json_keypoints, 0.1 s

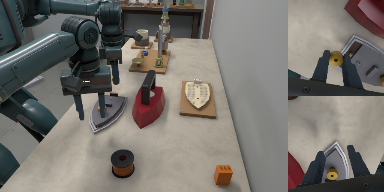R 444 -148 71, -1 1 -100, -93 -37 0, 42. L 441 67 68, 1 0 -100, 34 -94 0, 23. Base. Camera 663 -575 401, -16 84 -51, 98 19 0
{"right": {"points": [444.6, -148.9, 190.8, 472.5, -136.7, 70.7, 415.0, -159.5, 71.0]}, "left": {"points": [439.5, 66.7, 188.2, 448.7, 46.6, 68.3, 433.8, 87.4, 68.2]}, "base": [0.0, 0.0, 0.000]}

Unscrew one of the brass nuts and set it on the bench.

{"right": {"points": [445.3, -106.5, 189.2, 473.3, -94.1, 69.1, 415.8, -116.9, 69.3]}, "left": {"points": [439.6, 99.6, 175.2, 443.0, 90.2, 55.2, 439.1, 109.8, 55.2]}}
